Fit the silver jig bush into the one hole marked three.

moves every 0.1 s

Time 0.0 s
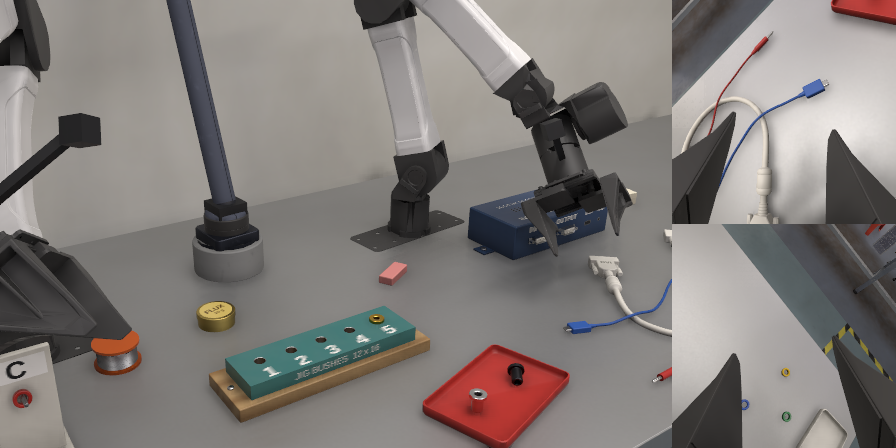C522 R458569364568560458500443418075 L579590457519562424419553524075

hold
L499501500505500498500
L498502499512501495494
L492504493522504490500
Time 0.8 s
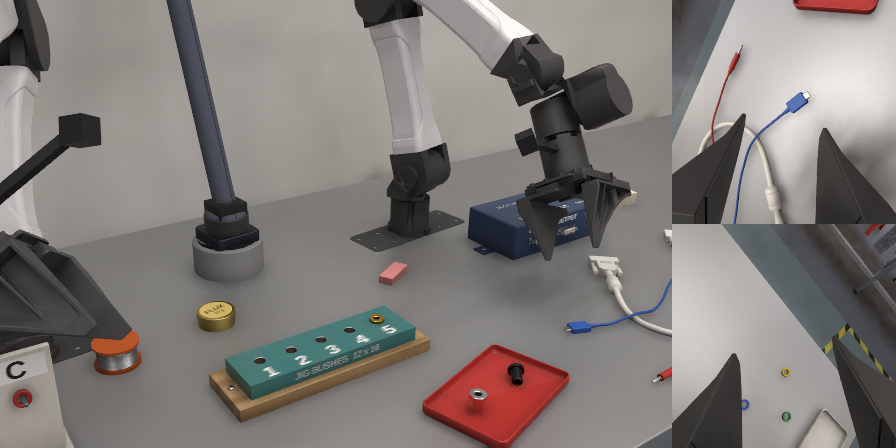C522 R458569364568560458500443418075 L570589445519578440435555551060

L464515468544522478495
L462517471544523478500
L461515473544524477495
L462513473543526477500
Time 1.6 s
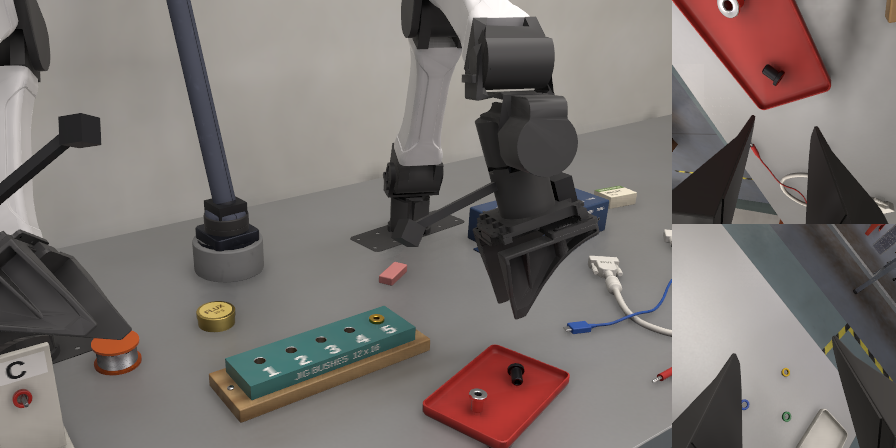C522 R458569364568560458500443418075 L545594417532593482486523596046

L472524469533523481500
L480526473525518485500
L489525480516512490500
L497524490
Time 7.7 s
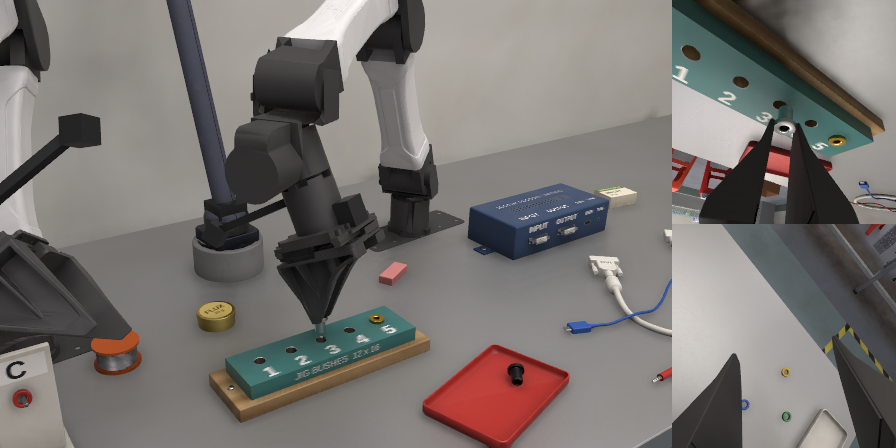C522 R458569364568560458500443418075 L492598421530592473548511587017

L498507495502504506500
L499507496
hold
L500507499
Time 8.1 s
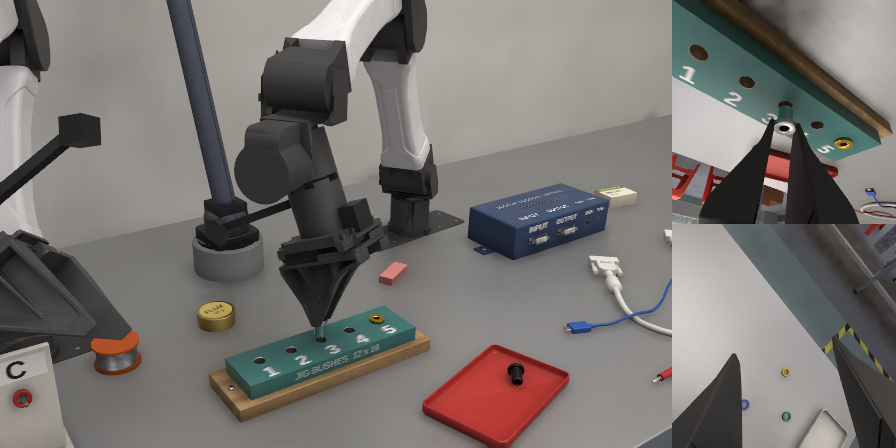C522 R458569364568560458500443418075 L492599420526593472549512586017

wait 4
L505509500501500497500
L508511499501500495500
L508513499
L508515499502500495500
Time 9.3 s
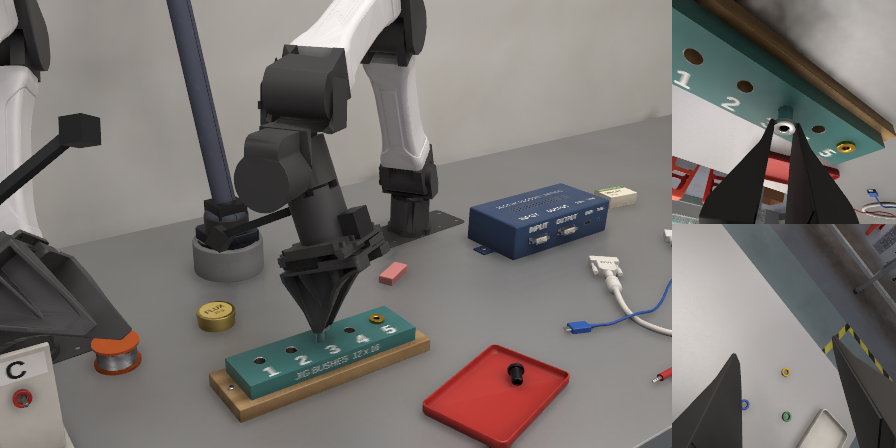C522 R458569364568560458500443418075 L492601419527592473549511586017

L499515501507501501500
L500516501508501501500
L500518501508501500500
L501517502507501500500
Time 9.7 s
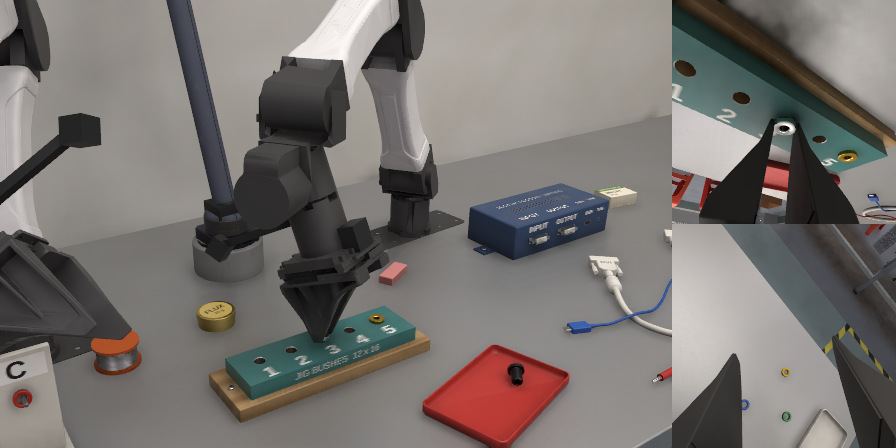C522 R458569364568560458500443418075 L492603419527593476550508586017

hold
hold
L500506500502500500510
L500499498500500500513
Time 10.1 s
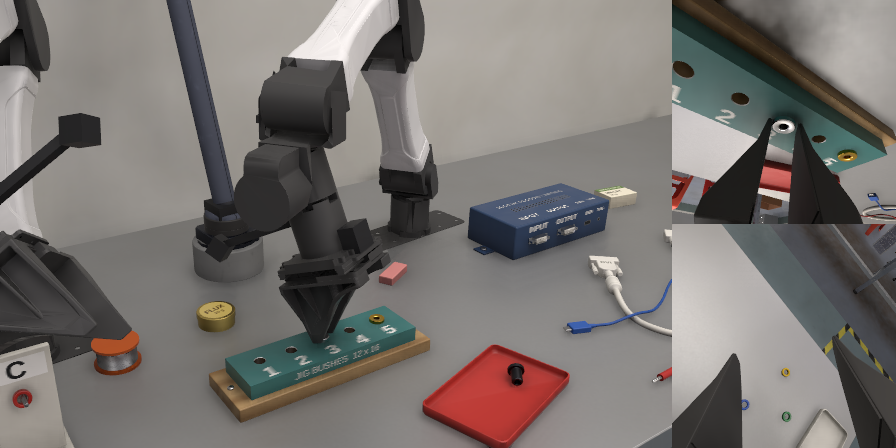C522 R458569364568560458500443418075 L492604420527594478550506586027

L498498495498500501500
L497495495497500501507
L496483501498499501500
L494468505497499501520
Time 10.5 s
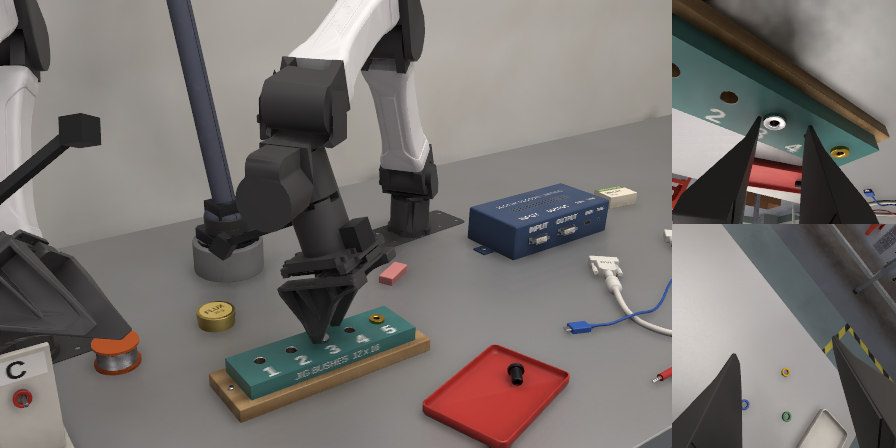C522 R458569364568560458500443418075 L493603421528594479550504586037

L498453513498499501500
L499439514496499502518
L506434525497499502500
L512438533
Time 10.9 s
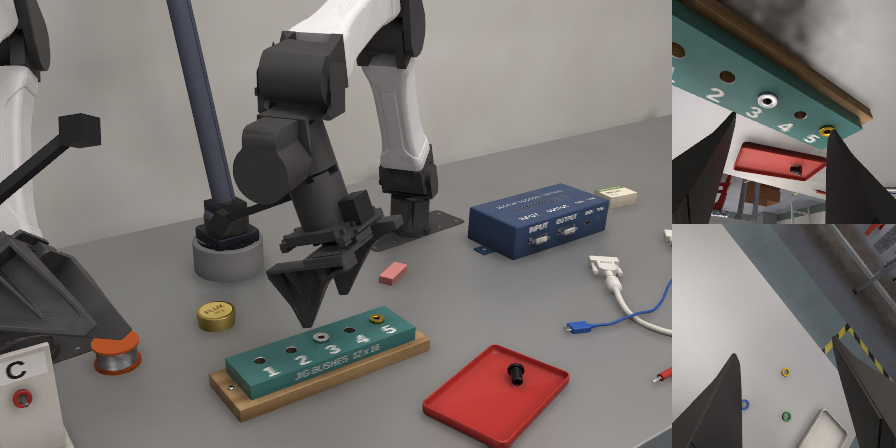C522 R458569364568560458500443418075 L493594424529593479550504586075

L513451531
L510465525498499501500
L507481517
hold
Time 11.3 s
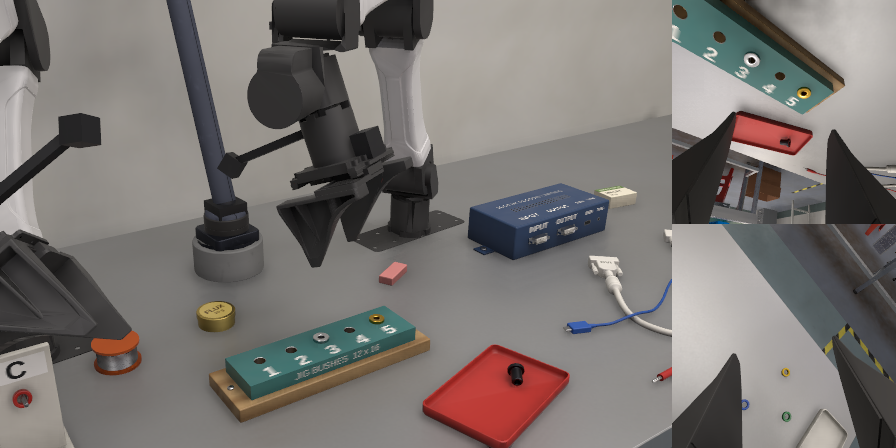C522 R458569364568560458500443418075 L495582429527593476550508586075

L503497509
hold
hold
hold
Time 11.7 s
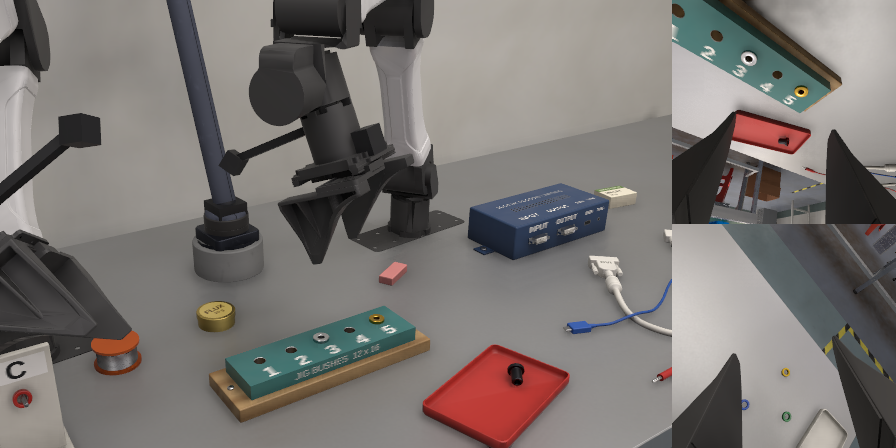C522 R458569364568560458500443418075 L496582430527593476550507586075

hold
hold
hold
hold
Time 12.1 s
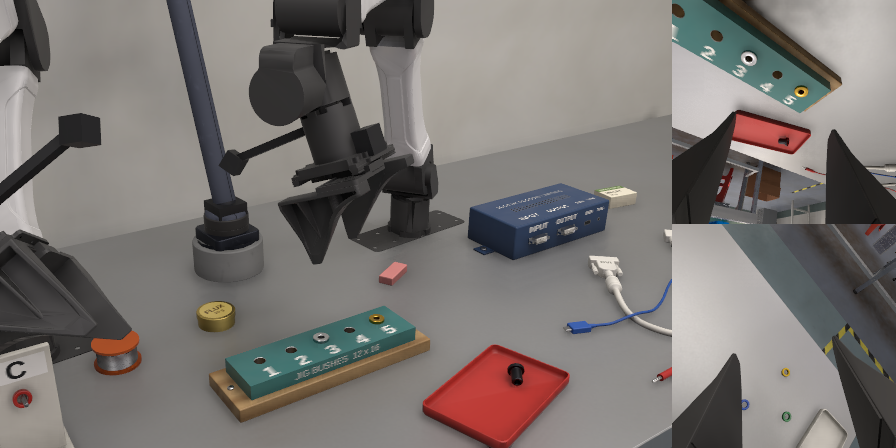C522 R458569364568560458500443418075 L496582430527593476550507586075

hold
hold
hold
hold
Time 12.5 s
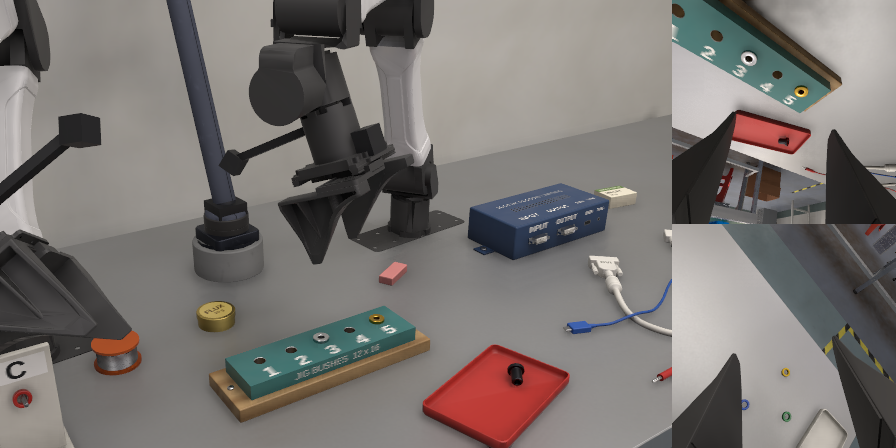C522 R458569364568560458500443418075 L496582430527593476550507586075

done
